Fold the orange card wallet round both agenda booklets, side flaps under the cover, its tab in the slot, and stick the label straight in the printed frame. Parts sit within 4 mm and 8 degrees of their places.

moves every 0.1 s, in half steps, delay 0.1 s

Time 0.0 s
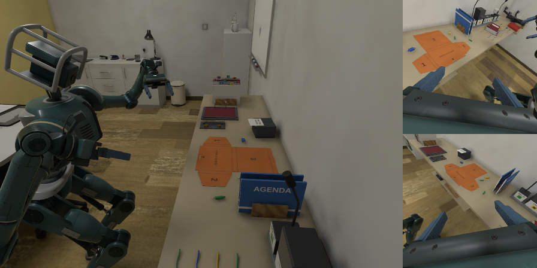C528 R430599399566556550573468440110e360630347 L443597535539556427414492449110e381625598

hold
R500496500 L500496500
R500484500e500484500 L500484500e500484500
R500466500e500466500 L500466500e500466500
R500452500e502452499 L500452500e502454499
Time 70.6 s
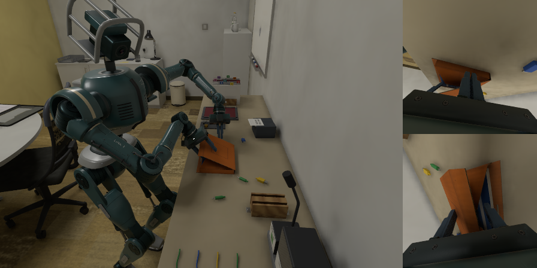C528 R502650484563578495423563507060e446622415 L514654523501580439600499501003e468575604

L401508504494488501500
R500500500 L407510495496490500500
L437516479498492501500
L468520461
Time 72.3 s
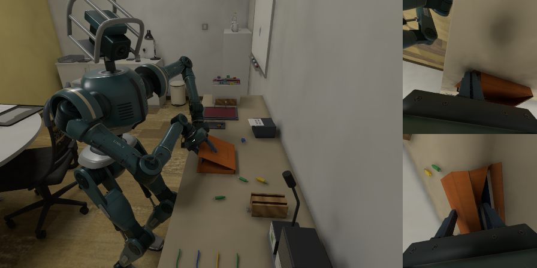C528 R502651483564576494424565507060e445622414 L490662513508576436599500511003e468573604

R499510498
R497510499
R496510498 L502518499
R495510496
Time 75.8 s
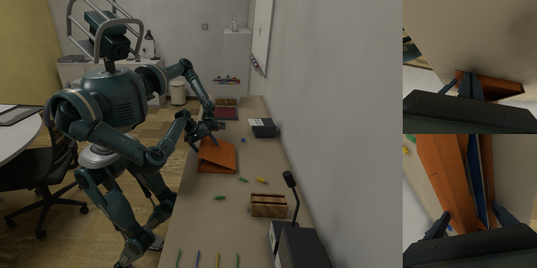C528 R501654500556583501418556506094e448622428 L500661518494577436600500491003e469576604

R505514501 L502502508
R505506504502502496500 L507498521
R502496503 L530488531
R497488502503502498497 L555476528502500499500
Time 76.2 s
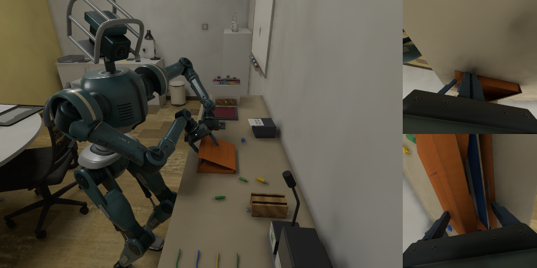C528 R502654500556583501417556506095e448622429 L501661521494577436600500491003e468575604

R485492495504502507497 L582474515504500500500
R473498485504502516489 L598478499507500500500
R466504480503500521500 L608484491509500499500
R463508480503500526485 L610484487508500498500e553566463
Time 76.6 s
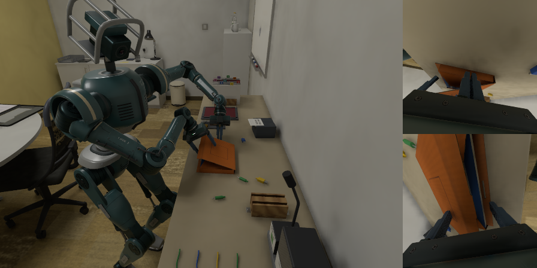C528 R498653499550586502414550508083e447623428 L519656523494579439600501491003e471579603

R471512477504500530500 L601486472507500500500e558562453
R482514476505500532488 L585490451505500501500
R490514478503500529500 L552498422505500504500
R492512482501500525493 L522504402503498505500
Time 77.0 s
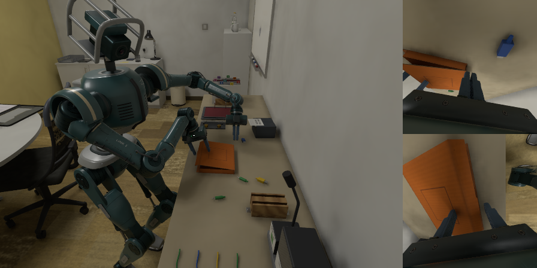C528 R492655494529596505405528509063e446624425 L539654513492582443599503490003e485595590

R495514487502500520500 L504508390501498506500
R499514491502502515500 L499510390501500506500
L496516401501500506500
R499502498499500503500 L492522422500500504500
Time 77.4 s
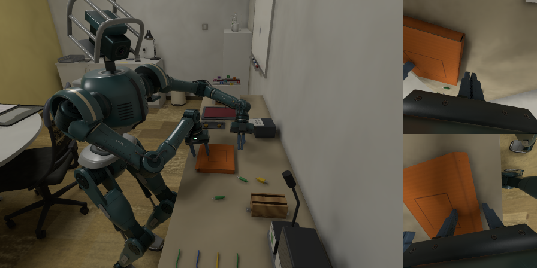C528 R492657492518598506402518509057e446624425 L539655493489582444599507490003e493601579

L489532453499500503500
R500502500500500500497 L489536481
L493526500
R500502500 L497512502
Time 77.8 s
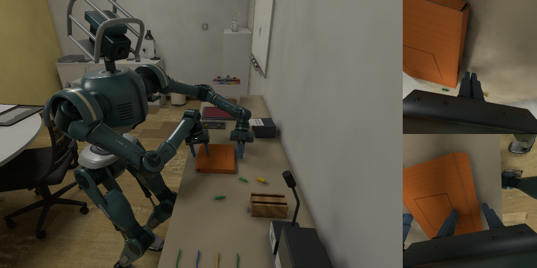C528 R492657492518598505402518509055e446624425 L537662484487582444599509490003e496606572

hold
L500500500
hold
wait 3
R506500499501500506500 L496500500
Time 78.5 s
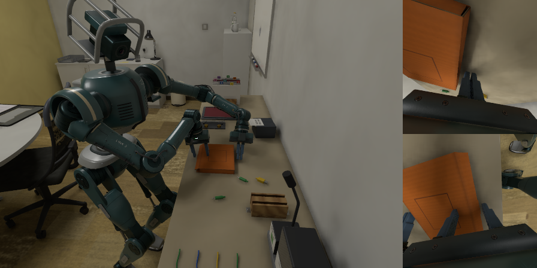C528 R492657492519598505402518509054e446624425 L537662485487582443599509490003e496606572

R512500498502500511500 L489500502
R517500497 L489502502
R515502498500500500500 L494502501
R511504498498500489500 L496500500
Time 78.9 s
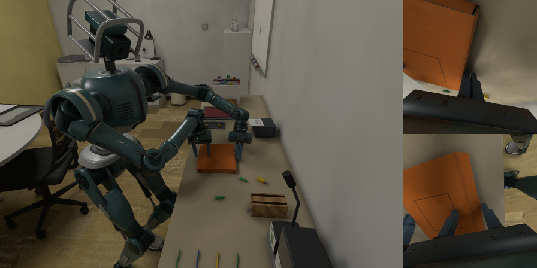C528 R494657491514599506401514509054e447623426 L535662485488581443599509491003e495606573

R509506499497500483500
R507506500498500480500
R507504500499500478500
R506502499498500480500
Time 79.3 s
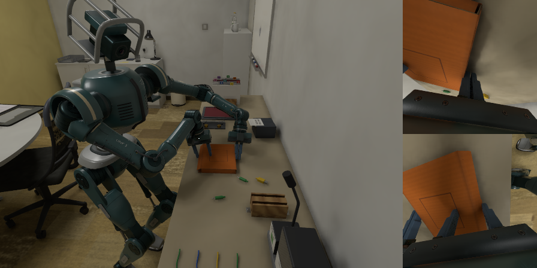C528 R495658491526597504404525509054e446623425 L535662485488582443599508491003e495606573

R508502498498500485500
R506502499499500491500
hold
R504500500
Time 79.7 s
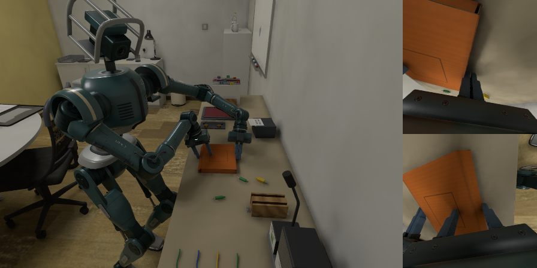C528 R496658491534594504406534509054e445624423 L535662485488582443599508491003e495606573

hold
hold
hold
R506502499500500496500
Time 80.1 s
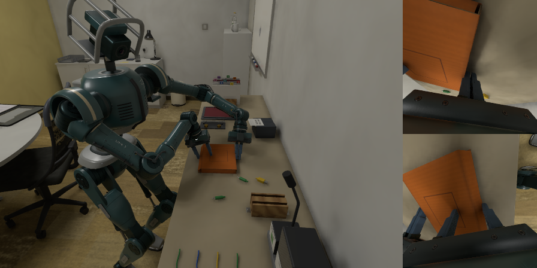C528 R496658491534594504406533509055e445624423 L535662485488582443599508491003e495606573

R511502498499500494500
R512502498499500494500
R512502498499500494500
R512502498500500493500
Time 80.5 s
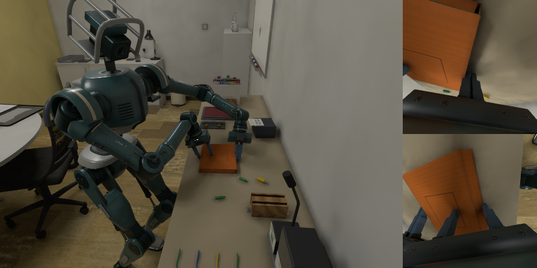C528 R497658491536593503407536508055e445624422 L535662485488582443599508491002e495606573

R512502498500500493500
R512502498
R514502497
R514504497
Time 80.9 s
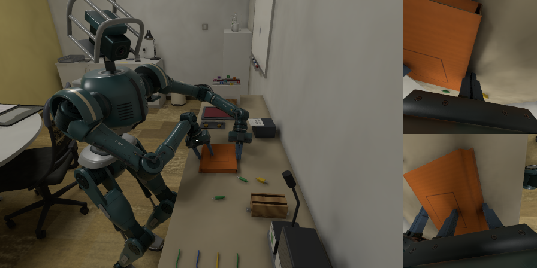C528 R498658491538593504408537508056e445624422 L536662485489582443599508491002e495606573

R512504498
R512504498
hold
hold
